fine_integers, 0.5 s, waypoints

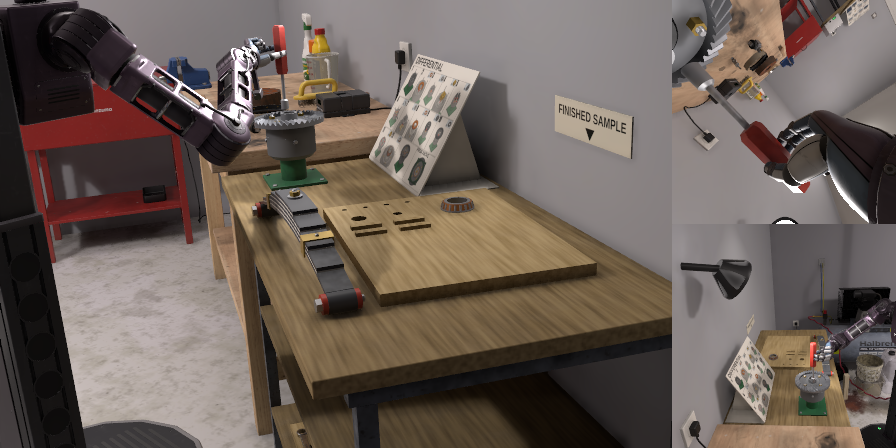R 614 -57 316, 98 -12 14, 13 99 -3, 22, tips 18 22 104, 22 58 106, 5 57 107, -9 37 47, -19 35 42. Base. Camera -660 -1612 514, 64 70 -31, 72 -69 -7
61407,-5681,31589,665,14330,-1300,2233,1819,2245,10440,2195,5759,10645,477,5717,10705,-851,3652,4675,-1882,3543,4245,0,0,0

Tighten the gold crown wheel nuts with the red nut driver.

58420,-4215,31670,-1057,14281,853,716,1715,4347,9730,1996,4474,10293,469,4515,10282,-857,3659,4667,-1853,3549,4236,7,19,3
